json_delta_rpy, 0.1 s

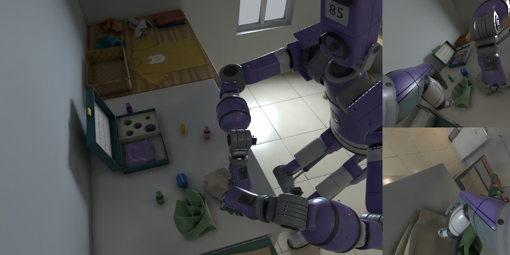R 489 106 37, 29 -21 -93, -14 96 -26, 23, tips 15 20 125, 15 73 126, 6 43 74, -10 40 66. L 559 249 193, 17 -20 -97, -62 74 -26, 14, tips 15 -27 124, 15 -67 125, 6 -44 74, -10 -40 66. Base. Camera 750 624 971, -15 -68 -72, -96 27 -5

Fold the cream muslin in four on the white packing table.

{"right": {"position": {"x": 0.2, "y": -0.7, "z": 6.0}, "rotation": {"roll": 1.5, "pitch": 0.3, "yaw": 0.0}, "grip": 0.23}, "left": {"grip": 0.14}}
